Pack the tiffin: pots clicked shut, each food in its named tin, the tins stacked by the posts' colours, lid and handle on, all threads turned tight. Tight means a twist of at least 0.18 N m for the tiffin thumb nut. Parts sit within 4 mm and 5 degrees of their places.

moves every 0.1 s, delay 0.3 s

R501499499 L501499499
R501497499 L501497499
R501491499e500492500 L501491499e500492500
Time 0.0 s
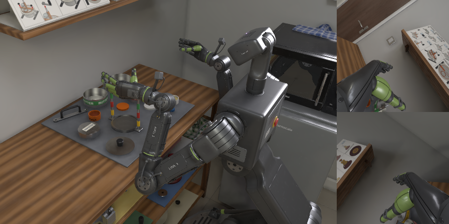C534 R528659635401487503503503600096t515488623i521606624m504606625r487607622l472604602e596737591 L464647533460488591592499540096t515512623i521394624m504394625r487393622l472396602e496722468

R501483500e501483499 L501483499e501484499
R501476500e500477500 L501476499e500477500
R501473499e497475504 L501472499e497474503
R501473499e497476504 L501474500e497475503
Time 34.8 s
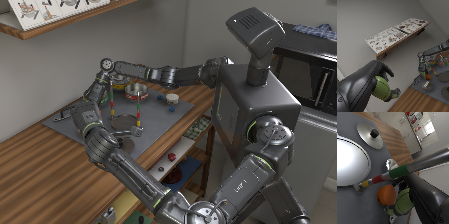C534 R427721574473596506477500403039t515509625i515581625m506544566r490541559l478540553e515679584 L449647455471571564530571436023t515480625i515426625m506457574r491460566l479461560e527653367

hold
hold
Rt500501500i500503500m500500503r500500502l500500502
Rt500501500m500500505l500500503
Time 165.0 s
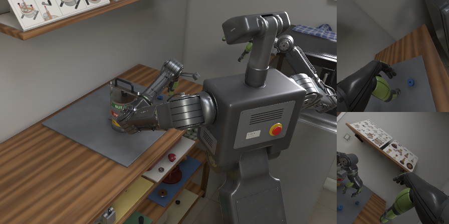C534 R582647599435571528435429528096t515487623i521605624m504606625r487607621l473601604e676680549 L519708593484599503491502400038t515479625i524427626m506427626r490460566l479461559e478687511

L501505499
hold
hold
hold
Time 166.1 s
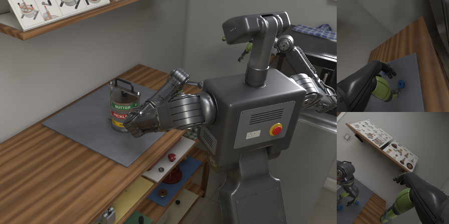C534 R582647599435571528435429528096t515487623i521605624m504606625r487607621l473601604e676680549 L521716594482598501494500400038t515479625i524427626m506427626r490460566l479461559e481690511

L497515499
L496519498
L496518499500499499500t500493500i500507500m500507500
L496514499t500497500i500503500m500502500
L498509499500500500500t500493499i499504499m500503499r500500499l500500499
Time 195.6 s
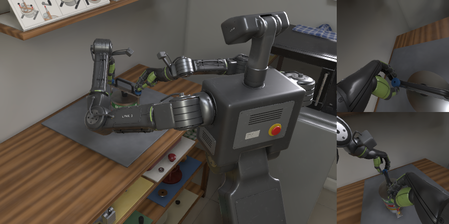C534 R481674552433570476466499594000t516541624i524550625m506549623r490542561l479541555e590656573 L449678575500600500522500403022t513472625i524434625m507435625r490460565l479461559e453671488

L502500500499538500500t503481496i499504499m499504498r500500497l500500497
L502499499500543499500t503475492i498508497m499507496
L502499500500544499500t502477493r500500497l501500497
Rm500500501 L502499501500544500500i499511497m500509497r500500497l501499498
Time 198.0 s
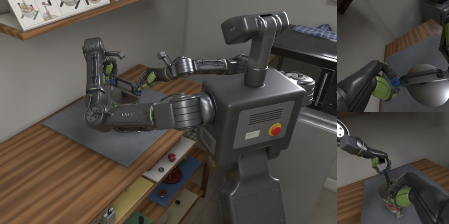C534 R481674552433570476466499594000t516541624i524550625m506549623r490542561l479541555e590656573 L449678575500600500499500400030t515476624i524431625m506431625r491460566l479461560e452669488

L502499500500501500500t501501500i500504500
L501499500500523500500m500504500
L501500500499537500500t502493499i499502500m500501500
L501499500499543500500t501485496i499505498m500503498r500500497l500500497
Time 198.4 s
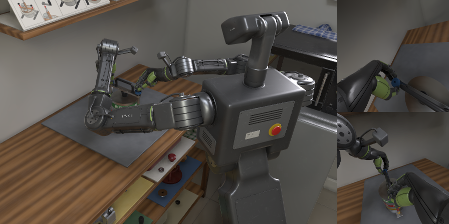C534 R481674552433570476466499594000t516541624i524550625m506549623r490542561l479541555e590656573 L449678575500600500531500405022t514472625i524435625m506435625r491460566l479461560e452670487

Rt500503499 L501499499500544500500t502479494i498509497m500506497
L501499500501544500500t501479493i499511496m500507497
L501499500501544500500i498512496m500508497r500500497l500500498
L501499500500544500500l501500498
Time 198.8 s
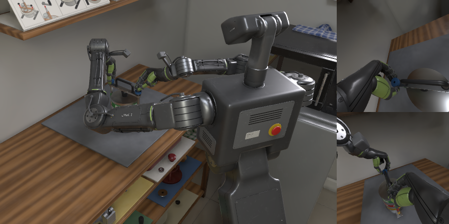C534 R481674552433570476466499594000t516541624i524550625m506549623r490542561l479541555e590656573 L449678575500600499478499403019t516471624i524436625m506437624r491460565l479461558e452667490

L502498500500537500500t500488497i499507498m500505498r500500499l500500499
L502498500500520501500t500498500i500501500m500501500r500500501l500500501
Lt500502500i500498500m500498500r500500502
Lt500503500i500496500m500496500
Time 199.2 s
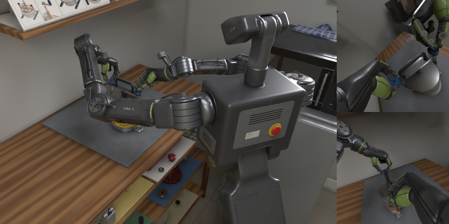C534 R481674552433570476466499594000t516541624i524550625m506548623r490542561l479541555e590656573 L449678575501600500423500436018t516470624i524436625m506438624r491460561l479461555e455660502

L501499499t500503500i500496500m500496500
Lm500497500
Lt500502500m500498500r500500501l500500501
Lm500498501r500500502l500500502
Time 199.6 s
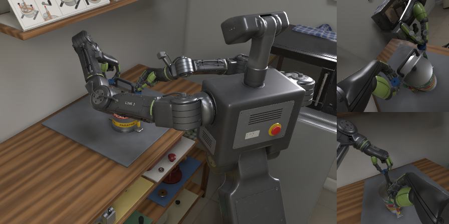C534 R481674552433570476466499594000t516541624i524550625m506548623r490542561l479541555e590656573 L449678575500600500417500444024t516473624i524433625m506435624r491460563l479461557e456658503

L501499499t499502500m500498501
Lm500498501
L501499499500493500500r499499501l500500501
L501499499500476500500
L501499499500463500500
L501498499501458500500
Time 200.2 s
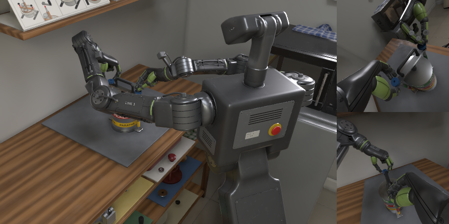C534 R481674552433570476466499594000t516541624i524550625m506548623r490542561l479541555e590656573 L449678575500600500418500443030t515476624i524431625m506431625r491460565l479461559e455659502

L502498500501456500500
L502499500500456500500
L502499500500457499500t500494500i500505500m500505500
Rt501503499 L502499500501457499500
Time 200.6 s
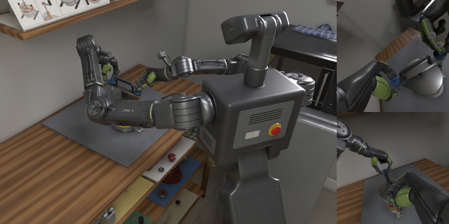C534 R481674552433570476466499594000t516541624i524550625m506548623r490542561l479541555e590656573 L449678575500600500459500409030t515476624i524431625m506431625r490460566l478461559e452667490

L501498500501463500500i500506500m500505500
L501499500500480500500t500498500i500501500m500501500
L502499501500501500500t501491498i499504499m500503499r500500499l500500499
L502500500499523500500t502483495i498507498m500506497r500500497l500500497
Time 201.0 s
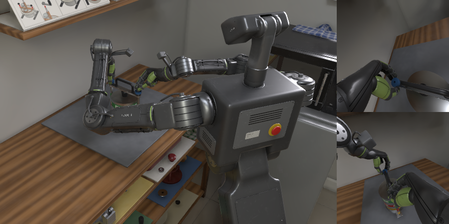C534 R481674552433570476466499594000t516541624i524550625m506549623r490542561l479541555e590656573 L449678575500600500528500404023t514473625i524435626m506435625r490460566l478461559e452670487

L501500499499537500500t503477493i498509497m500508496l501500497
L500499500500543500500t502479493i499509497r500500497
L500499500500544500500t502479493i499511496m500509497r500500497l501499498
L501499500500544500500l501499498
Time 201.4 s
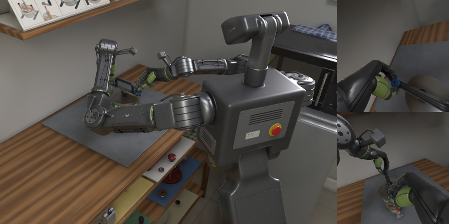C534 R481674552433570476466499594000t516541624i524550625m506549623r490542561l479541555e590656573 L449678575500600499510499401019t515471624i523436625m506437624r490460564l478460558e451669487

L501499500500544500500r500500497l500500498
L501499500500544500500r500499497l500500498
L501499500500537500500
L501499499500520500500r500499497l500499498
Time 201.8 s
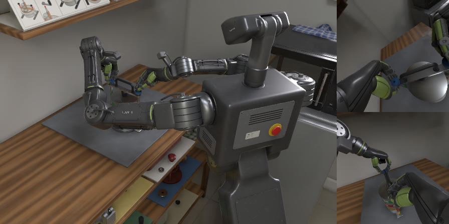C534 R481674552433570476466499594000t516541624i524550625m506548623r490542561l479541555e590656573 L449678575500600500447500415018t515470624i524437625m506438625r490460561l479460555e453664495

hold
L501499499
Lt500485496i498509498m500506498r500499499l500499499
Lt500492498i499505499m500503499
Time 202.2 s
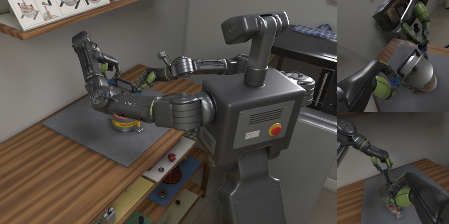C534 R481674552433570476466500594000t516541624i524550625m506548623r490542561l479541555e590656573 L449678575501600500417501444018t515470624i524436625m506438625r490459558l478459553e456658503

L501499500t500498500i500501500m500501500r500500501l500500501
Lt500501500i500498500m500499500r500501501l500501501
Lt500503500i500496500m500497500
Lt500504500i500495500m500495500
hold
Rt500504499 Li500499500m500497500r500500501l501500501
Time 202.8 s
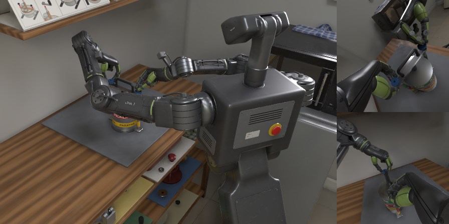C534 R481674552433570476466499594000t516541624i524550625m506548623r490542561l479541555e590656573 L449678575500600500417500444024t515473625i524433625m506435625r490459558l478459552e456658503

Lm500498500r500500503l501501504
Li499500500r500501503
Lt500501500l500500503
L501499500500493500500r500500502l500500503
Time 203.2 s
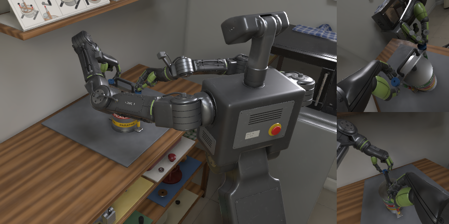C534 R481674552433570476466499594000t516541624i524550625m506548623r490542561l479541555e590656573 L449678575500600500417500444029t515475625i524431626m506431625r490459559l478459554e456658503

L501499500500477500500r500500502l500500502
L501499499500463500500r500500502
L501498498501457500500r500500502l500500501
L501498499501456500500r500500502
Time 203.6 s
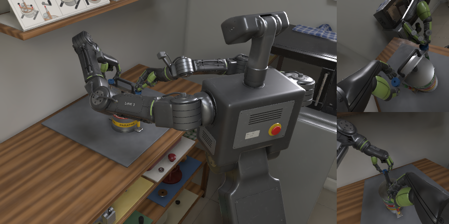C534 R481674552433570476466499594000t516541624i524550625m506548623r490542561l479541555e590656573 L449678575500600500427500432031t515476625i524431626m506430625r490460562l478460558e454661499

L502498500500457500500r500500502
L502499500500457500500t500494500i500505500m500505500r500500502l501501501
L502499500500456500500
L501499500501463499500t500494500i500506500m500505500
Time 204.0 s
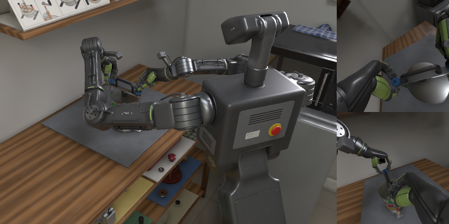C534 R481674552433570476466499594000t516541624i524550625m506549623r490542561l479541555e590656573 L449678575500600500483500402031t515476625i523431626m506430625r490460564l478460559e451667488

L502499501501480499500t501499500i500502500
L502499500500501500500t502491498i500503499m500502499l500500499
L502499500499523500500t504483495i499506498m500505498r500500497l500500497
L501499500499538500500t503481494i499507497m500506497
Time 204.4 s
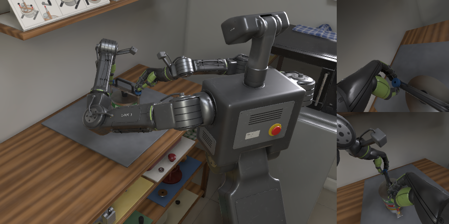C534 R481674552433570476466499594000t516541624i524550625m506549623r490542561l479541555e590656573 L449678575500600501532501405023t513474625i524436626m506436625r490460566l479461560e451669487

L501499500500543500500i499508498r500500497
L502499501500544500500t501482494i499509497m499505498r500500497l501499498
L502499501500544500500t501480494i498511497m499506498l501499498
L502499500500543500500r500500497l501499498
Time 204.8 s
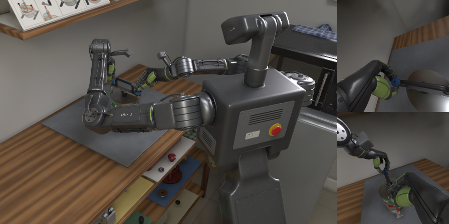C534 R481674552433570476466499594000t516541624i524550625m506548623r490542561l479541555e590656573 L449678575500600500486500401019t515471624i524436625m506438624r491460563l479461557e451667487

L502499500500543500500r500500497l500500498
L502499500500537500500t501488497i499507498m500503499r500500499l500500499
L502499499500521500500t500498500i500501500m500501500r500500501l500500501
L501499499t500502500i500498500m500498500
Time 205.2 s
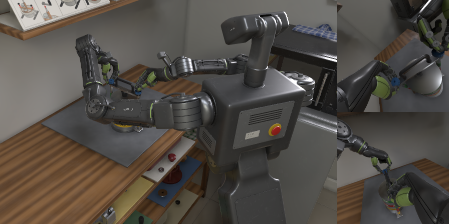C534 R481674552433570476466499594000t516541624i524550625m506548623r490542561l479541555e590656573 L449678575500600500429500430018t514470624i523436625m505439624r491460560l479460554e454661498

Rt501503499 Lt500503500i500496500m500496500
Lt500504500i500496500m500495500
Lt500503500m500497500
Lm500497500r500500502l500500501
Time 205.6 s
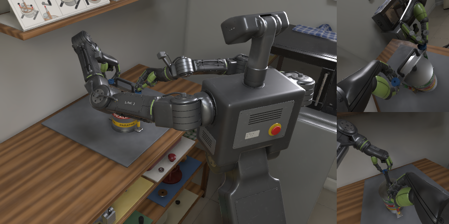C534 R481674552433570476466499594000t516541624i524550625m506548623r490542561l479541555e590656573 L449678575501600500417501444023t514473625i523434625m505437624r491460561l479460555e455658503

Li500499500m501498501l500501502
Lt501501500m501497501l500501503
Lr500500502
L501499499500493501500l500500502
L501499499500477501500r499500502l500500502
L501499499500463500500r499500502
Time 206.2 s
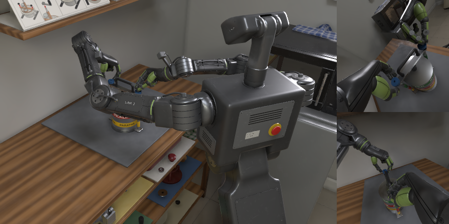C534 R481674552433570476466499594000t516541624i524550625m506548623r490542561l479541555e590656573 L449678575501600500417500444030t515476624i524431626m506431625r491460563l479461557e455658503

L501498499501457500500
L502498500501456500500
L502498500500456499500
L502499500500457499500t500495500i500506500m500505500
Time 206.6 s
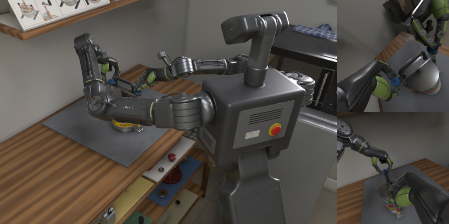C534 R481674552433570476466499594000t516541624i524550625m506548623r490542561l479541555e590656573 L449678575499600500452500412031t515476624i524430626m506430625r490460565l478461560e452665492

L502499500501457500500
L502499500501463500500t500495500i500506500m500505500
L501498500500480499500t500499500i500502500
L502499500500501499500t502494498i500502499m500501499l500500499
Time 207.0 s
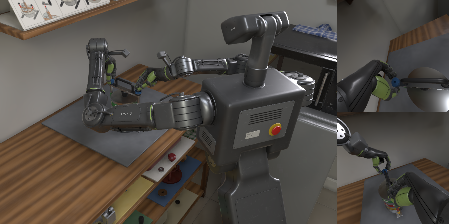C534 R481674552433570476466499594000t516541624i524550625m506548623r490542561l479541555e590656573 L449678575500600500507500400026t515474625i524433626m506433625r490460566l478461560e451668486

L502500500499523500500t503485496i499506498m500504498r500499498l501500497
L501500500499537500500t504478493i499510497m499508497r500500497
L501499500500543500500t502479493
L501499500500544500500i498512496m500507497r500500497l501500497
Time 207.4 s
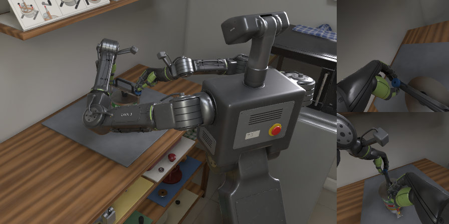C534 R481674552433570476466499594000t516541624i524550625m506548623r490542561l479541555e590656573 L449678575500600500524500403021t514473624i524437625m506436625r490460566l478461559e451668486

L501499500500544500500t501480494r500500497
L502499500500543500500
L501499500500543500500r500499497l500500498
L501499499501537501500t501488497i499507498m500504499r500500499
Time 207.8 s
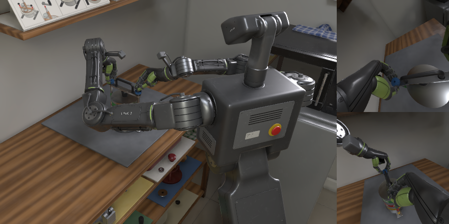C534 R481674552433570476466499594000t516541624i524550625m506548623r490542561l479541555e590656573 L449678575500600499462500408018t515470624i524436625m506438624r490460562l479461556e452665492

L501499499501520501500t500498500i500501500m500501500r500500501l500500501
L501499499500506501500t500502500i500498500m500498500
Lt500503500i500496500m500496500
Lt500504500i500496500m500496500
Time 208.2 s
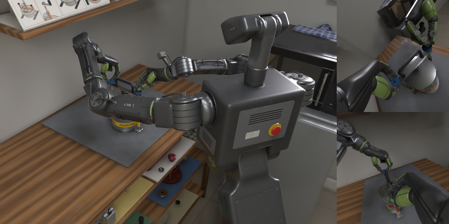C534 R481674552433570476466500594000t516541624i524550625m506548623r490542561l479541555e590656573 L449678575500600501418501443019t514471624i524436625m507438624r490460559l479461553e455658502

Lt500503500m500497500
L501499499500500500500i500498500m500497500r500500502l500500502
Lr500500503
L501498500500493500500m500498501r500499503l500500503
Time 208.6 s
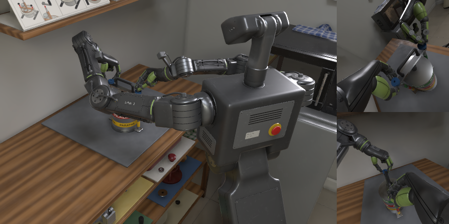C534 R481674552433570476466499594000t516541624i524550625m506548623r490542561l479541555e590656573 L449678575500600500417500444026t514474624i524432626m507434624r490460561l479461555e455658502

L501498500500476500500m500498501r500500502
L501499499500463500500t501501500r500500502
L501499498500457500500l500500501
L502498499501456500500
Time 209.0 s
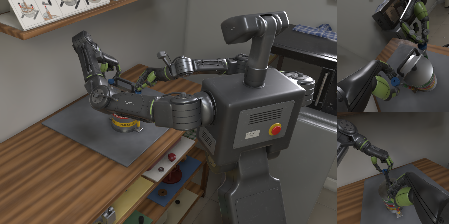C534 R481674552433570476466499594000t516541624i524550625m506548623r490542561l479541555e590656573 L449678575500600500427500432030t514475624i524431626m507431625r490460564l478461558e454660499

L502498500501457500500
L502499500500457499500t500495500i500505500m500505500
L502499500500457499500l501500501
L501499500501463500500i500506500m500505500
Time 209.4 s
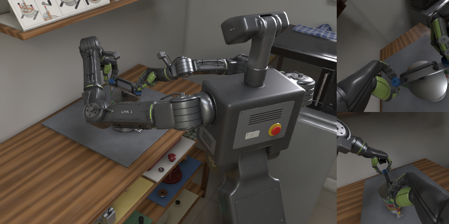C534 R481674552433570476466499594000t516541624i524550625m506548623r490542561l479541555e590656573 L449678575500600500475500403031t515476624i524431626m507430625r490460566l478461559e451667487

L501499500501479500500t500501500i500502500
L502499501500501500500t501495499i500502499m500502499l500500499
L502500500499523500500t502487497i499505498m499504498r500500498l500500497
L501499500499538500500t502489498i499504499r500500497
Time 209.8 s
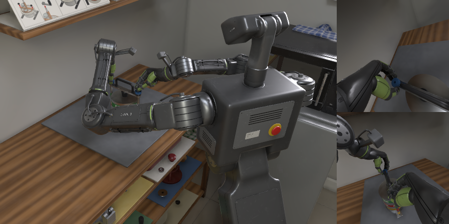C534 R481674552433570476466499594000t516541624i524550625m506548623r490542561l479541555e590656573 L449678575500600501531501405023t514473624i524436626m507435625r490460566l479461560e451668486

L500499500500543500500m500502499r500500497l501500497
L501499500500544500500t500489497i499506498m500502499r500500497l501499498
L501499500500544500500t499487496i499508497m500503499r500500497l501499498
L501499500500544500500t499485495i499509497m500504498r500500497l500500498
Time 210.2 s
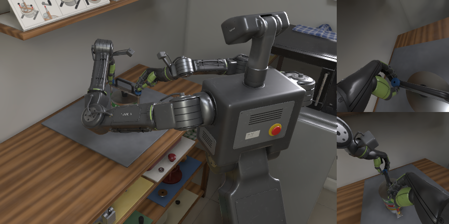C534 R481674552433570476466499594000t516541624i524550625m506548623r490542561l479541555e590656573 L449678575500600499494499400020t516472624i523436625m506438624r490460563l479461557e450666487

L501499500500544500500t499484495i499510497m500505498r500500497l500500498
L501499500500537500500t499482494i499511496m500506497l500500498
L501499499500520500500i498511497m500506498r500499498l500499498
Lt500481494i498513497m500507498l500499498
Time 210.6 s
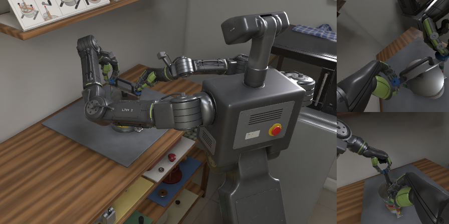C534 R481674552433570476466499594000t516541624i524550625m506548623r490542561l479541555e590656573 L449678575500600500434500425019t516470624i524435625m506438624r490460560l479460554e453661498

L501498499r499499498
hold
Lt500489497i499507498m500505498r500499500
Lt500498499i500501499m500501499r501500501
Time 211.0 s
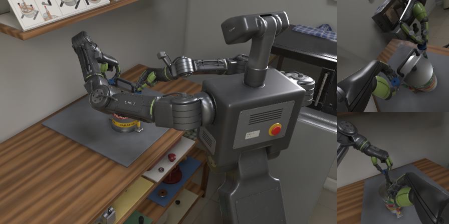C534 R481674552433570476466499594000t516541624i524550625m506548623r490542561l479541555e590656573 L449678575501600500417501444018t515470624i524436626m506438624r491460558l479459552e455658502

Lt500501500i500498500m500498500l500500501
Lt500503500i500496500m500496500
Lt500504500i499496500m500496500
L501499500t500503500m500497500
Li500498500m500497500r499501502l500500502
Lt500501500i500499500m500497501r499501504
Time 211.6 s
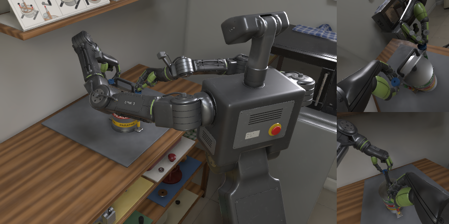C534 R481674552433570476466499594000t516541624i524550625m506548623r490542561l479541555e590656573 L449678575500600500417500444025t515473624i524432626m507434624r491459558l478459552e455658502

L501499499500493500500l501502503
L501499499500477500500l501502503
L501499499500463501500r500500502l500500503
L502499499500457500500r500500502l500500503
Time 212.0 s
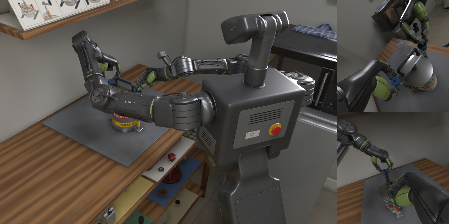C534 R481674552433570476466499594000t516541624i524550625m506548623r490542561l479541555e590656573 L449678575500600500419500441030t514475624i524430626m507431625r490460561l478459555e455658501

L502498499501456500500r500500502
L502498500501457500500r500500502l500501502
L502499500501457499500t501496501i500506500m500505500r500499502
L502499500500456499500
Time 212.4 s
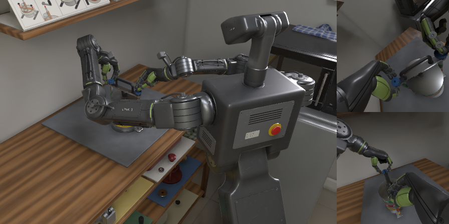C534 R481674552433570476466499594000t516541624i524550625m506548623r490542561l479541555e590656573 L449678575500600500460500409030t514476624i524430626m507431625r490460563l479460558e451665489

L501499500500463500500t500496500i500506500m500505500
L501499501500480500500t500498500i500501500m500501500
L502499500500501500500t501491498i500504499m499503499r500500499l501500499
L502499500500523500500t502483495i499507497m499506497r500500497l501500497
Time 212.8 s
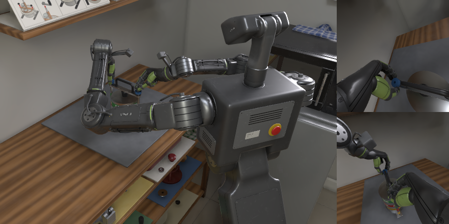C534 R481674552433570476466499594000t516541624i524550625m506548623r490542561l479541555e590656573 L449678575500600500522500402024t515474625i524435626m507435625r490460566l478461559e450667486

L501500500500538500500t503477492i499510496m499509496
L500499500500543500500t502481494i499508497m500505498r500500497
L500498501500544500500t502480493i498509497m500505498r500500497l501499497
L501499501500544500500t501481494i498510497
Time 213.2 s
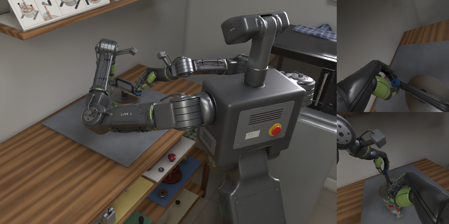C534 R481674552433570476466499594000t516541624i524550625m506549623r490542561l479541555e590656573 L449678575500600500502500400018t515471624i524437625m506439624r490460563l479461557e450667485

L501499500500544500500t500481494r500500497
L501499500500544500500r500499497l500500498
L501499500500538500500t499489497i499507498m500504499r500500499l500500499
L501498500500521500500t500498500i500501500m500501500r500500501l500500501
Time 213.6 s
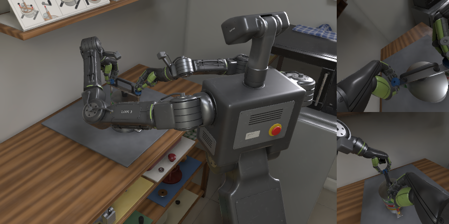C534 R481674552433570476466499594000t516541624i524550625m506548623r490542561l479541555e590656573 L449678575500600500448500415018t516470624i524436625m506439624r490460560l479460554e452663494

Lt500502500i500498500m500498500
Lt500504500i500496500m500496500
Lt499504500m500496500
Lt500503500
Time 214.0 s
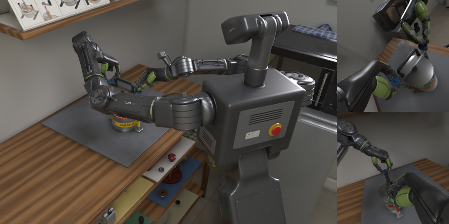C534 R481674552433570476466499594000t516541624i524550625m506548623r490542561l479541555e590656573 L449678575500600500417500444020t516471624i524435625m506438624r490460560l479460554e455657502

Lt500502500m500498500r500500501l500500501
Lt499501500i499499500m500497500r500500502l500500502
L502499499500493500500m500497501r500500504
L501499499500477500500r500500504l500500502
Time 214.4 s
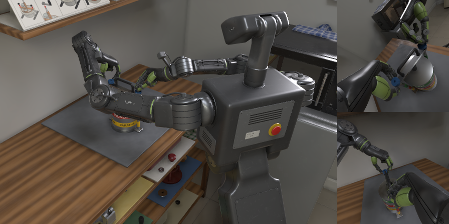C534 R481674552433570476466499594000t516541624i524550625m506548623r490542561l479541555e590656573 L449678575500600500417500444028t516475624i524432625m506434624r490460561l479460555e455657502

L500499499500463500500i500499500r500500502l500500502
Rt500504499 L501498499501457500500r500500502
L502498500501456500500l500500502
L502499500500457499500
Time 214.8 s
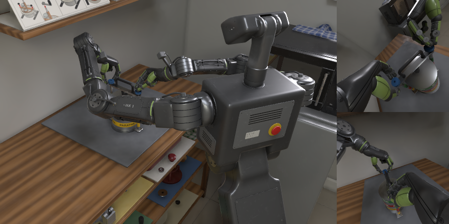C534 R481674552433570476466499594000t516541624i524550625m506548623r490542561l479541555e590656573 L449678575500600500438499421030t515476624i524431625m506431625r490460565l479460557e452662495

L502499500500457499500t500495500i500504500m500505500l500501501
L502499500501456500500
L501498500501463500500t500495500i500505500m500505500
L502499500500480499500t501501500i500505500m500504500
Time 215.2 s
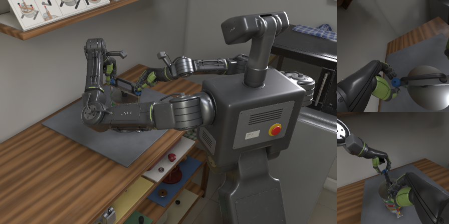C534 R481674552433570476466499594000t516541624i524550625m506548623r490542561l479541555e590656573 L449678575500600500499500400029t515475624i524431625m506431625r490460566l478460559e450666486

L502499501500501500500t501498500i500499500m501500500
L501500500499523500500t501492498i500502499m500502499r500500499
L500500499499538500500t502483495i499505498m500505497r500500497l501499498
L500499500500543500500t502477493i499509497m499509496
